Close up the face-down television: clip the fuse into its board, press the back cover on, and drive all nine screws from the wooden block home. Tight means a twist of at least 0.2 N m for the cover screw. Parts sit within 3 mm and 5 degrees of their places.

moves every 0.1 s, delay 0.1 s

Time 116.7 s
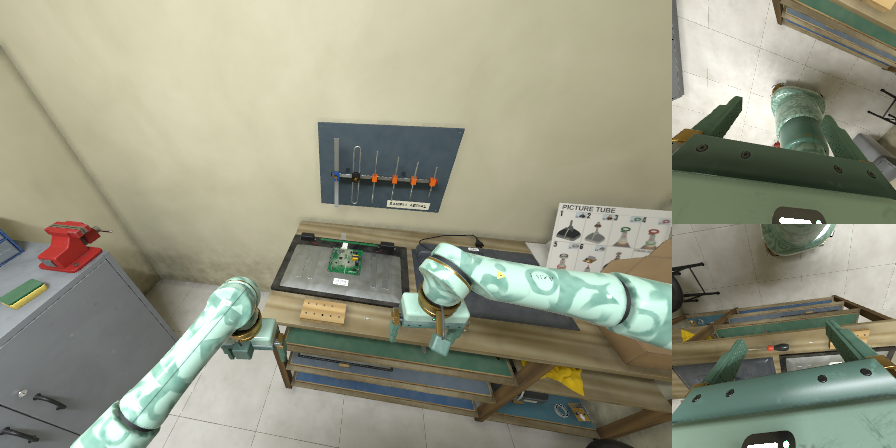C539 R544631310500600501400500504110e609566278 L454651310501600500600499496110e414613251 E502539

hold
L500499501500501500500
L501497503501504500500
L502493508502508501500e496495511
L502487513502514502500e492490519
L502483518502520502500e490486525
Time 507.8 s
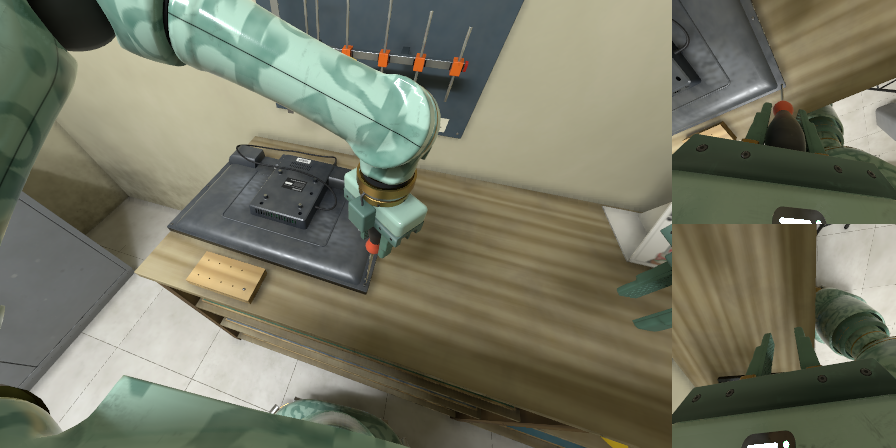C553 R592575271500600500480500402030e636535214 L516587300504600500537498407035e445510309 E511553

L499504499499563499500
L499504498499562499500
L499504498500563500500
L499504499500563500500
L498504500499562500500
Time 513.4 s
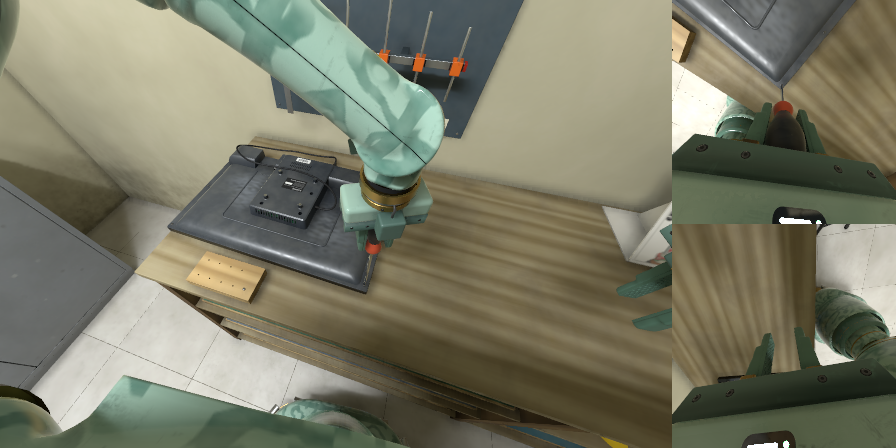C553 R592576271500600500480500402030e636535214 L515587301502600505600498492035e452495301 E511553

L500504499499564500500
L500504498500563500500
L500504498500563500500
L500504499499562500500
L499504499499563500500
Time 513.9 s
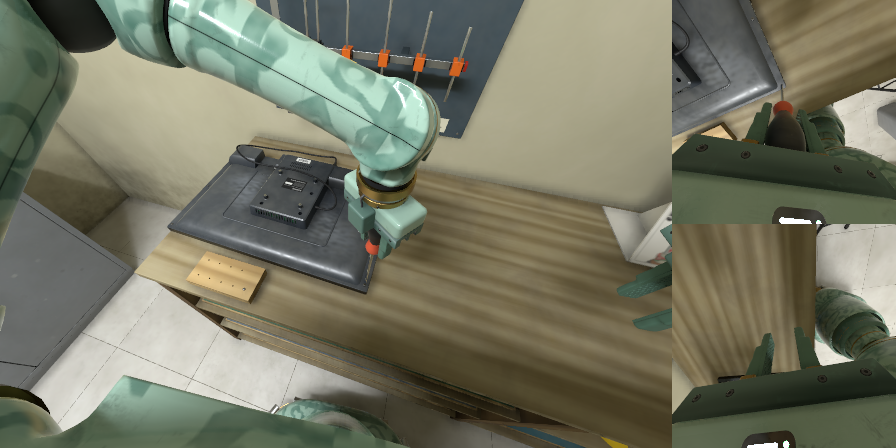C553 R592575271500600500480500402030e636535214 L516587300505600501536499407035e445510309 E511553

L499504499499563499500
L499504499499563500500
L499504499499562500500
L499504499499562500500
L498504499499563500500
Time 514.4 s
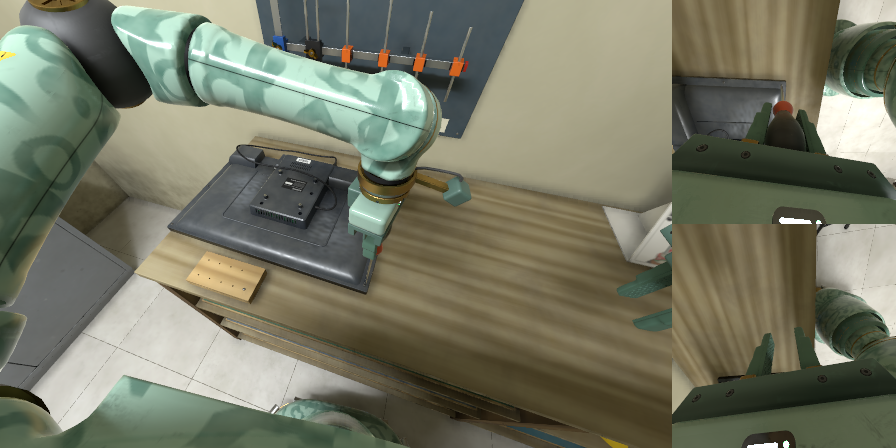C553 R592575271500600500480500402030e636535214 L516587300502600495433498426035e443523313 E511553

L498504499499563500500
L498504499500563500500
L499504500499562500500
L499504500499563500500
L498504500499563500500
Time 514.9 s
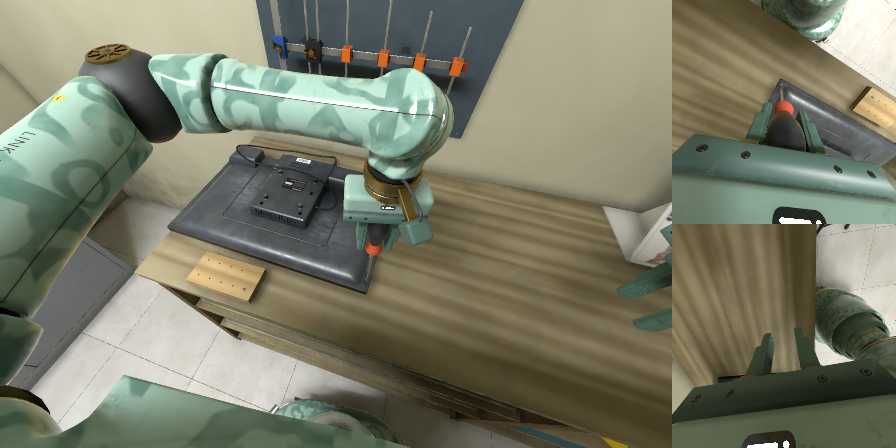C553 R592575271500600500480500402030e635535214 L515587300496600496404497528035e445534313 E511553

L498504500500563500500
L499504501499563500500
L499504501499563500500
L499504501499563500500e503531497
L500503501499559499500
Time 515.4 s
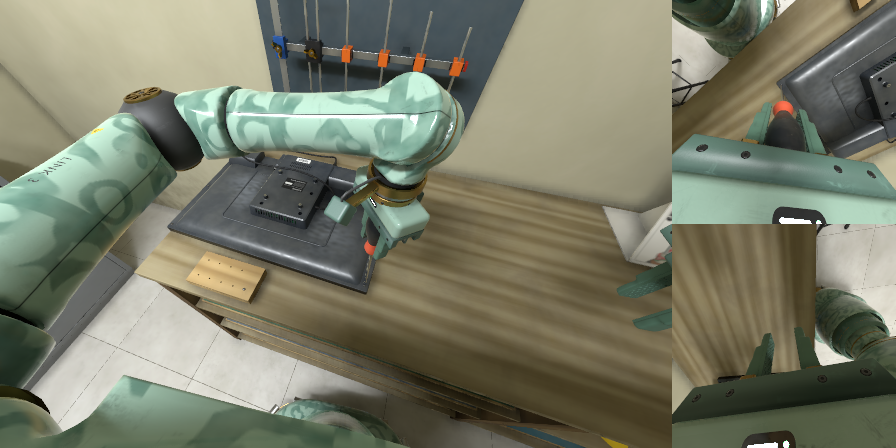C553 R591575271500600500480500402030e635535214 L515587301494600502482497598035e448545313 E511553

L500500501499538500500
L500496500500511499500
L499495499500479500500
L499496499500453500500
L499499499500441500500
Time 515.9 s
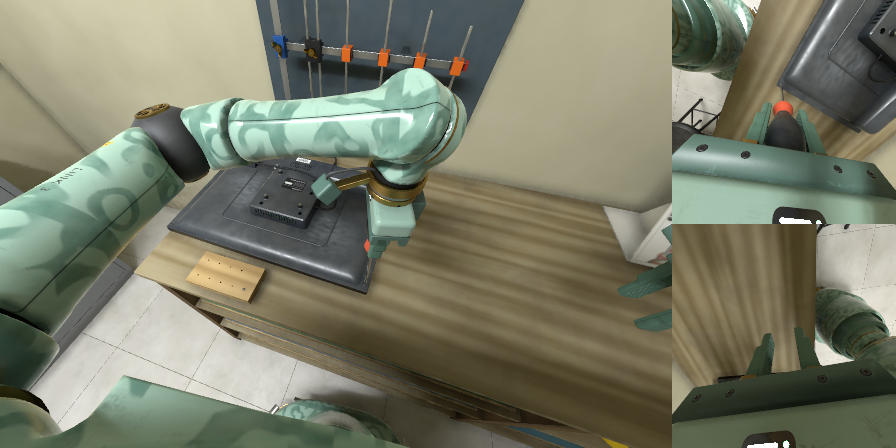C553 R591575270500600500480500402030e636534214 L515586301494600501483498598035e447543313 E511553

L500499499501438500500e496479502
L500499498500439500500
L500499498500438500500
L500499499500438500500
L501499499500439500500
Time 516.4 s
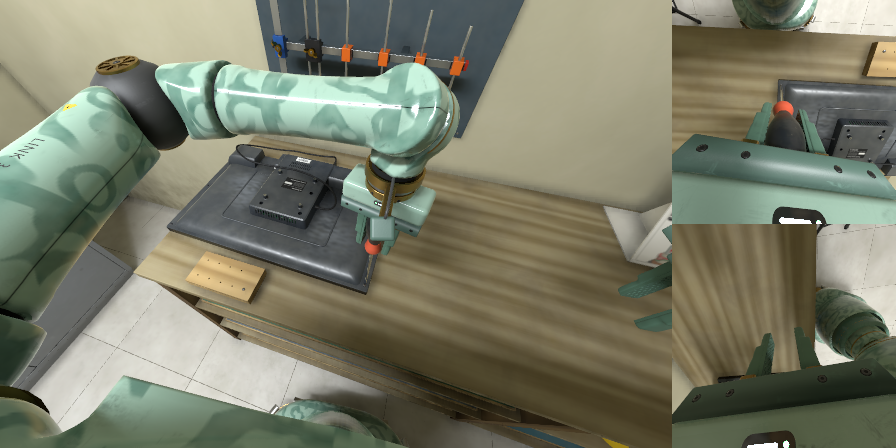C553 R591575270500600500480500402030e635534214 L515586300496600496404498528035e445532313 E511553

L501499499500439500500
L501499499500438500500
L501499499500438500500
L501499500500439500500
L500499500500439500500
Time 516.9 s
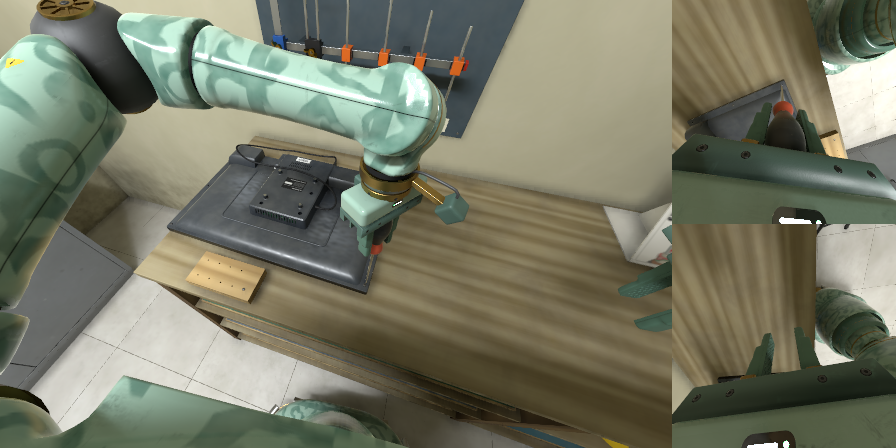C553 R591575270500600500480500402030e636534214 L516586300502600495433498426035e443520312 E511553

L500499500500439500500
L500499500500439500500
L500499501500439500500
L500499501500439500500
L500499500500439500500
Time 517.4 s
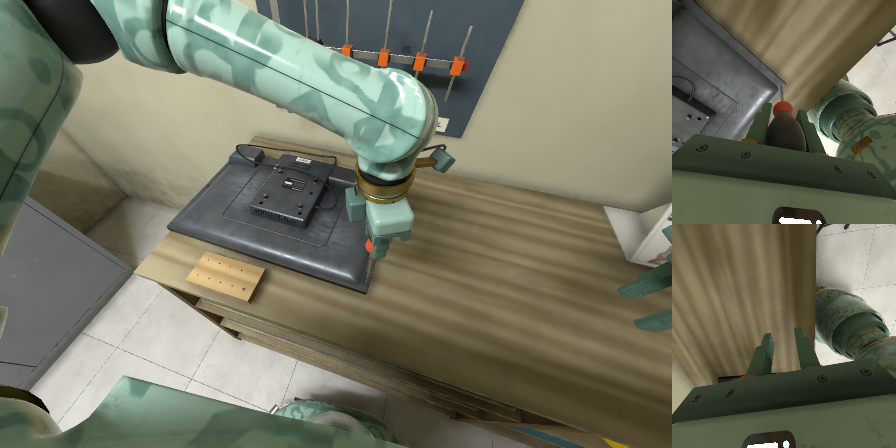C553 R591575270500600500480500402030e636534214 L516586300506600500536498407035e445507308 E511553

L499498500500439500500
L499499500500439500500
L499499500500439500500
L499499500500438500500
L499499500500438500500
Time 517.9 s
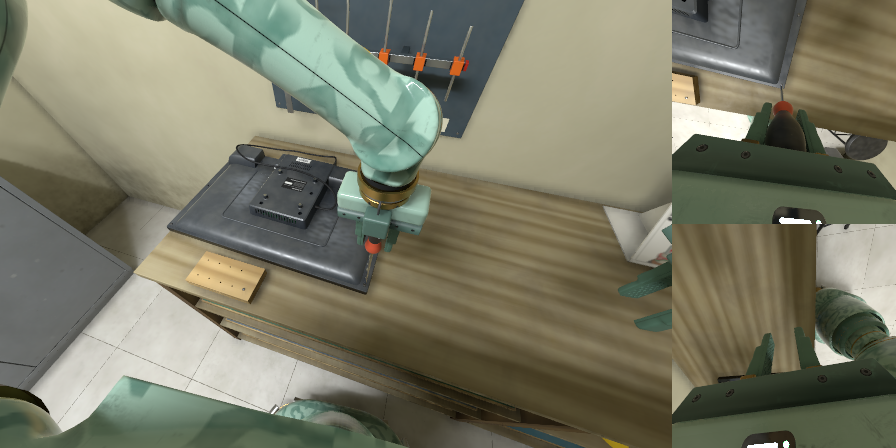C553 R591575270500600500480500402030e635534214 L515586300502600505600498490035e452492299 E511553

L498499500500442499500e514485486
L499500500500463499500
L499501500
L499502500500498500500
L500502499
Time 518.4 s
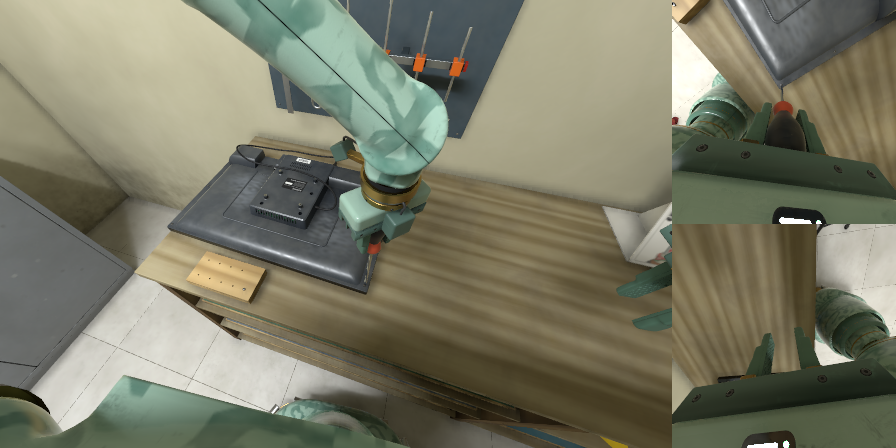C553 R592576271500600500480500402030e636535214 L515587301500600505589497545035e456489295 E511553

L500501499
hold
hold
L500502500
L500504500500504500500
L500504500500525500500
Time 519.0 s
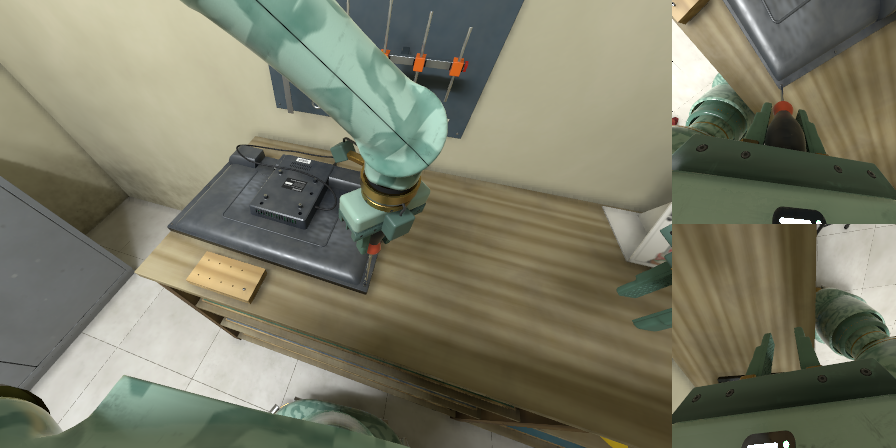C553 R592576271500600500480500402030e636535214 L515587301500600506590498543035e457489296 E511553

L501504500500548500500
L501504500500560500500
L501504499500563500500
L500504499499564500500
L500504499499563500500
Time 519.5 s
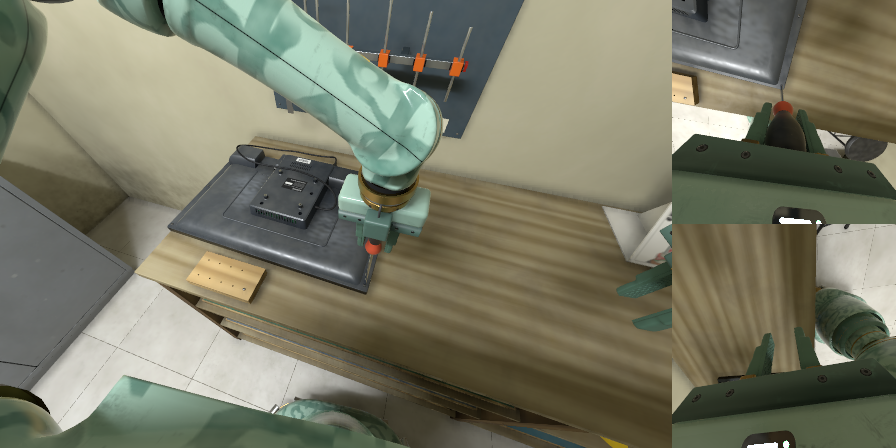C553 R592576271500600500480500402030e635535214 L516587301504600504586499449035e448501305 E511553

L500504499499563499500
L500504498499564499500
L499504498499564500500
L499504498499563500500
L499504499499563500500
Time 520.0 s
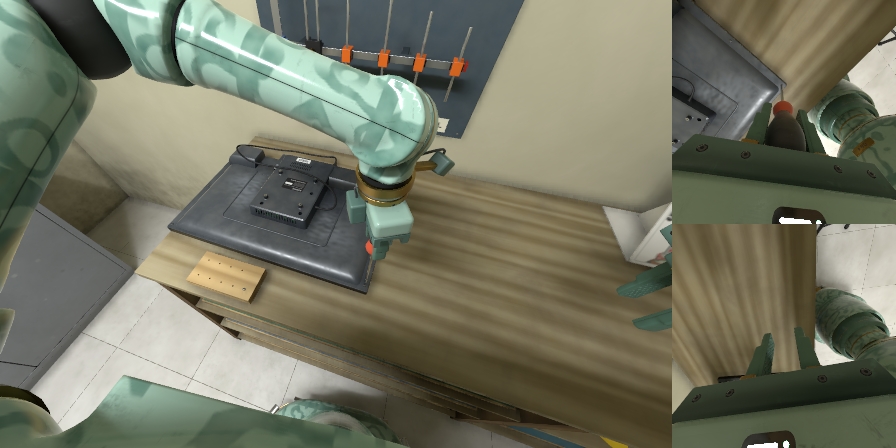C553 R592576271500600500480500402030e636535214 L516587300505600498492498400035e443516311 E511553

L499504499499562500500
L499504499499563500500
L498504499499564500500
L498504499500563500500
L498504499500564500500
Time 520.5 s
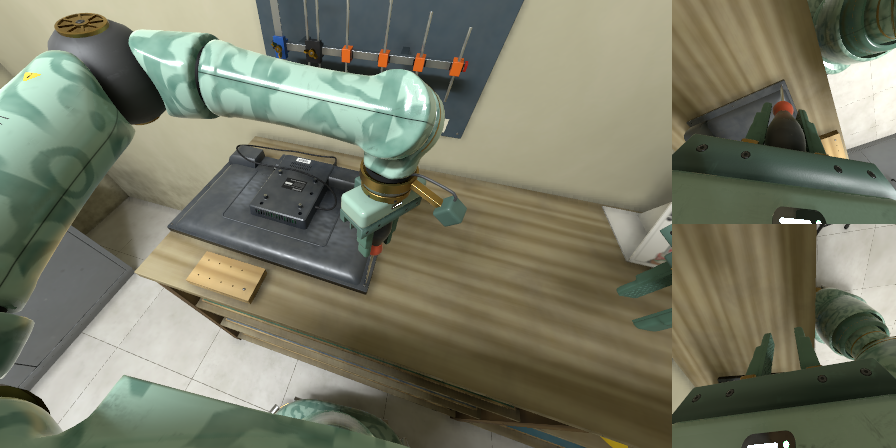C553 R592576271500600500480500402030e636535214 L515587300500600495407498463035e444528313 E511553

L498504500499564500500
L498504500499564500500
L499504500500563500500
L499504500500563500500
L499504501499563500500
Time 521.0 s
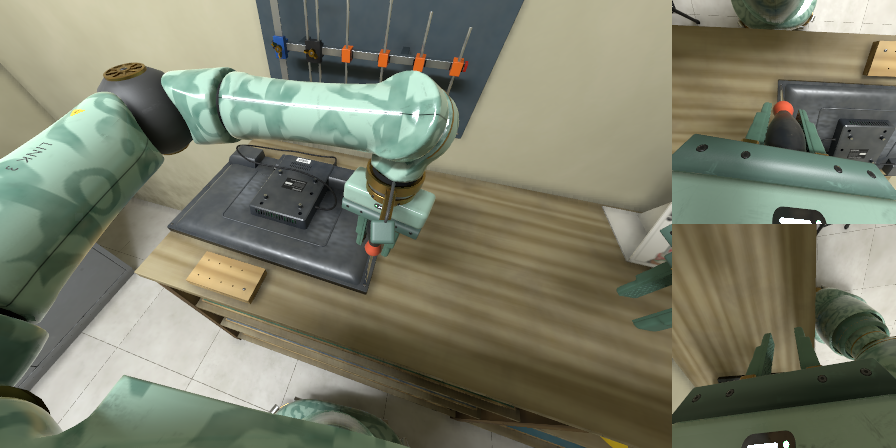C553 R592575271500600500480500402030e635535214 L515587300494600498426497567035e447538313 E511553

L499504501499563500500e503529498
L499504501499564500500e503531497
L500504501499559500500
L500500501499539499500
L499496500500511499500
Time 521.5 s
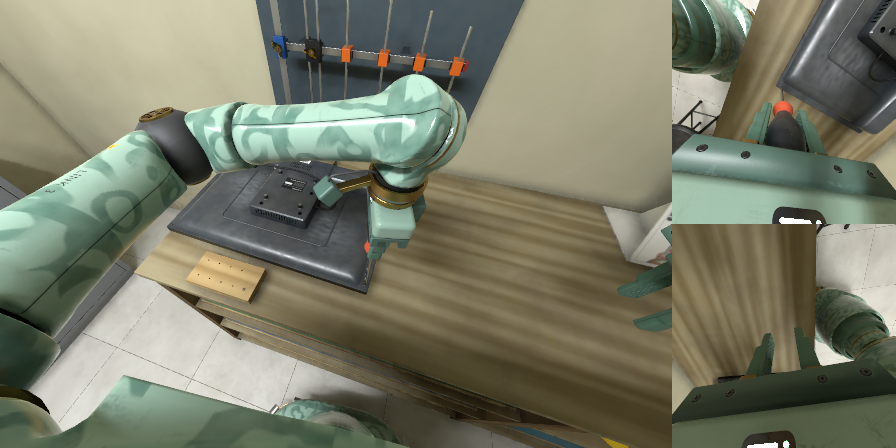C553 R591575270500600500480500402030e635534214 L515587301495600503514498599035e448548312 E511553

L499495499500479500500
L499497498500453500500
L500499498500441500500e497478502
L500499499500439500500
L500499499500439500500
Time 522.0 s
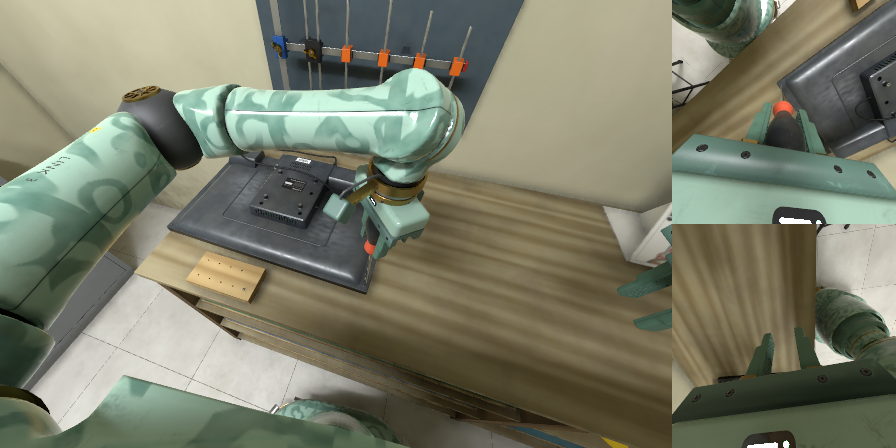C553 R592575271500600500480500402030e636534214 L515586300494600498443498582035e447539313 E511553

L500499498501438500500
L500499498501439500500
L501498499500439500500
L501498500500438500500
L501499500500438500500e494483499
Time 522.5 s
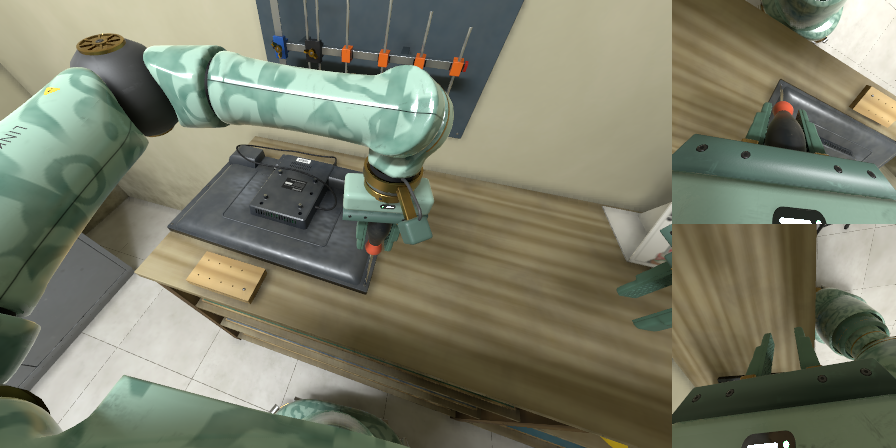C553 R592575271500600500480500402030e636534214 L515586300498600495401498484035e444527313 E511553

L500499499500439500500
L500499499500439500500
L501499500500439500500
L501499500500439500500
L501499501500438500500
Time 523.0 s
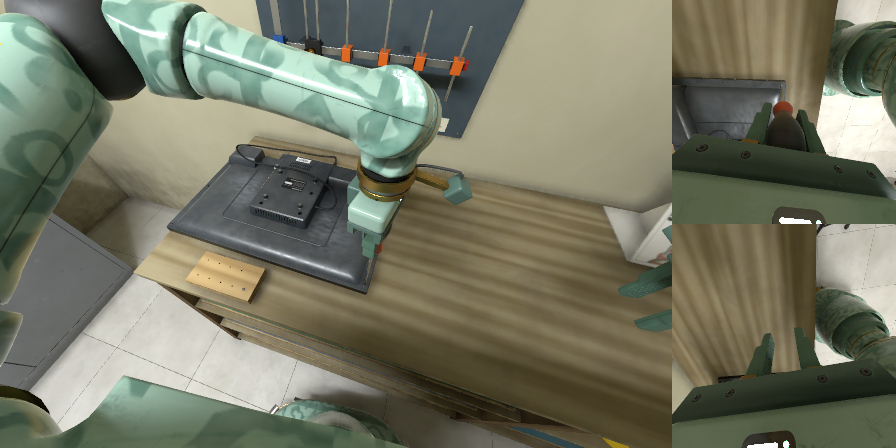C553 R591575270500600500480500402030e635534214 L516586300504600496470498405035e443516311 E511553

L500499501500438500500
L500499500500438500500
L499499500500438500500
L499499501500439500500
L499499501500439500500
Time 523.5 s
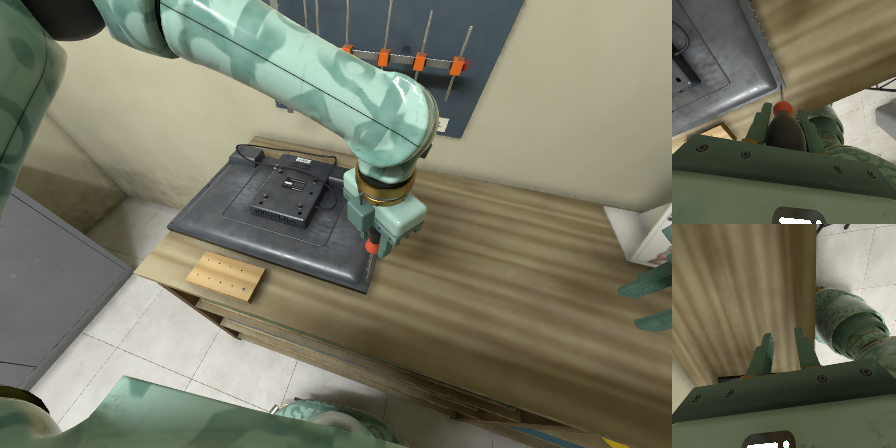C553 R591575270500600500480500402030e635534214 L516586300505600502573498431035e447502305 E511553

L499499500500439500500
L499499500500439500500e520470478
L499499500500439500500e519475480
L498499500500443500500e515484485
L498500499500464500500
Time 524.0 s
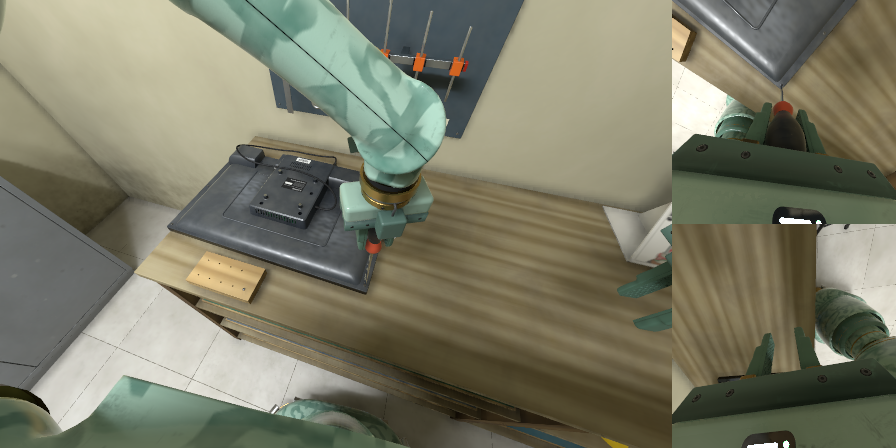C553 R591575271500600500480500402030e635535214 L515586301500600506595498532035e456490296 E511553

L499501500500485500500
L500502499
L500502499
hold
hold
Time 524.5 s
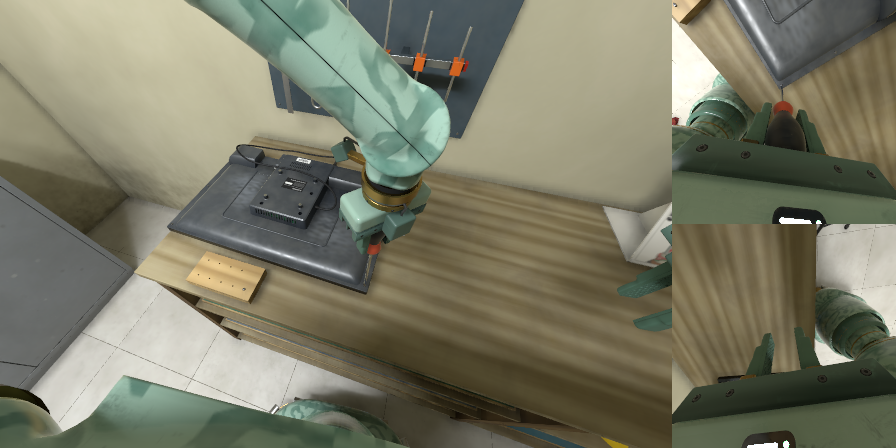C553 R591575271500600500480500402030e635534214 L515587301499600506589498545035e457489295 E511553

L499499499
L499497499
L500497500
L501499501501500500500
L501502500
L500503500
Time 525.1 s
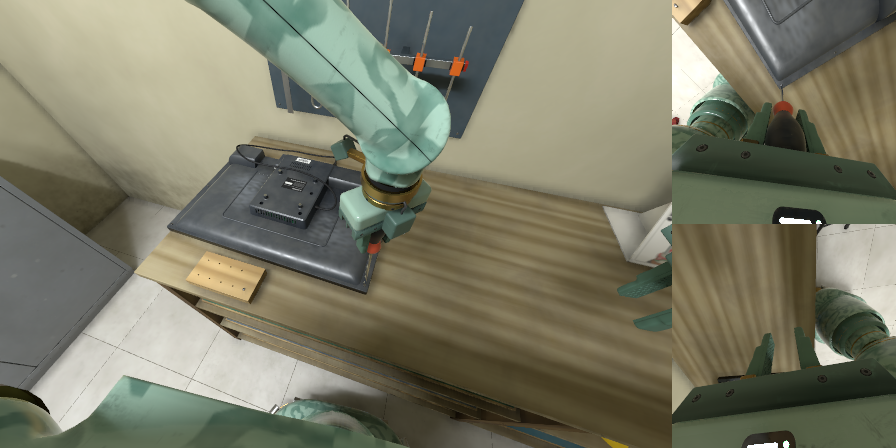C553 R591575270500600500480500402030e636534214 L515587301499600506589498545035e457488295 E511553

hold
hold
hold
hold
L500502499
L500504499500504500500
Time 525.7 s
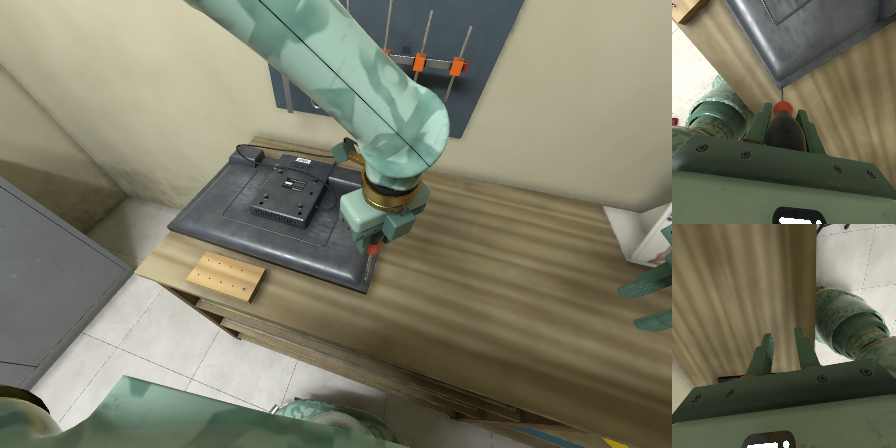C553 R591575270500600500480500402030e635534214 L515587301499600506589498545035e457489295 E511553

L500504499500525500500
L500504500500548500500
L500504500500560500500
L501504500499563500500
L501504499500563500500
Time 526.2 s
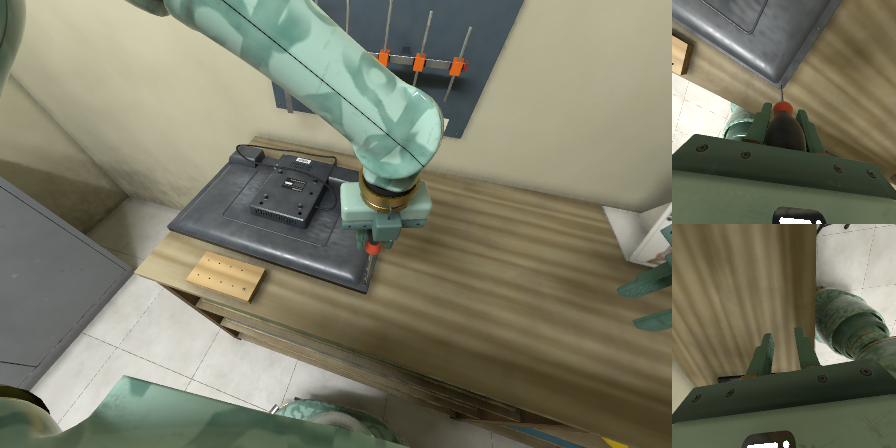C553 R592575270500600500480500402030e636534214 L515587301503600506598498480035e450498303 E511553

L500504499500563500500
L500504498499563500500
L500504499499563500500
L500504498499564500500
L499504498499563499500
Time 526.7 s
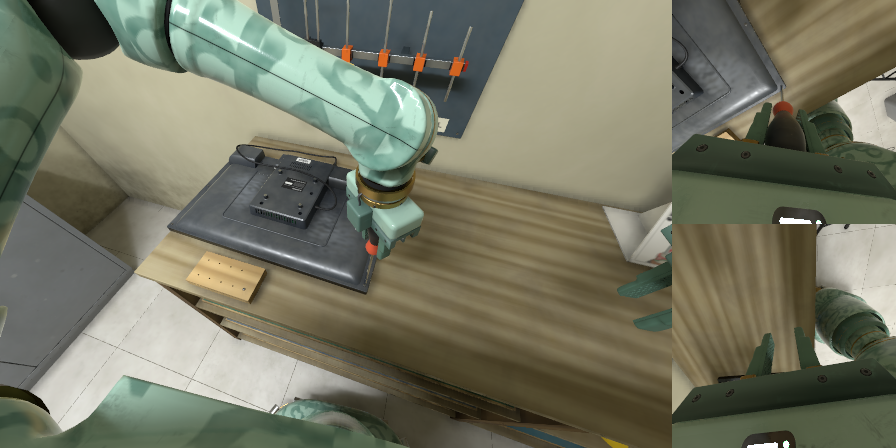C553 R592575270500600500480500402030e636534214 L516587300506600500525498403035e443513310 E511553

L499504498499562499500
L499504499499563500500
L499504499499563500500
L498504499500564500500
L498504498500563500500
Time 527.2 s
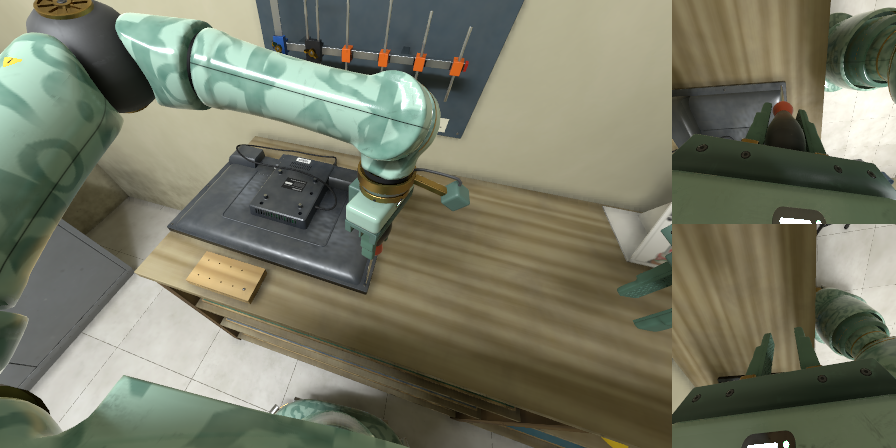C553 R591575270500600500480500402030e635534214 L516587300502600494425498434035e443526313 E511553

L498504499500563500500
L498504500499563500500
L498504500499563500500
L498504500500563500500
L499504500500563500500
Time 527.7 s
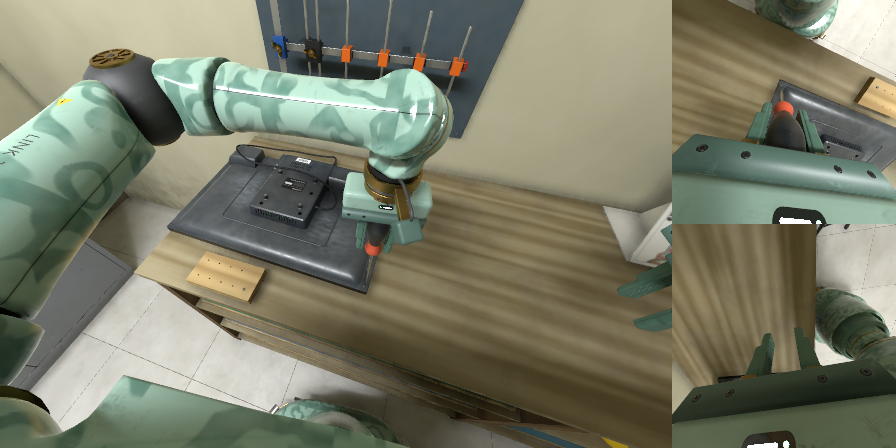C553 R591575270500600500480500402030e636534214 L515587300495600496408498538035e446535313 E511553

L499504501499564500500
L499504501499564500500e504529498
L499504501499563500500e503531497
L500504501500559500500
L500500501500538500500
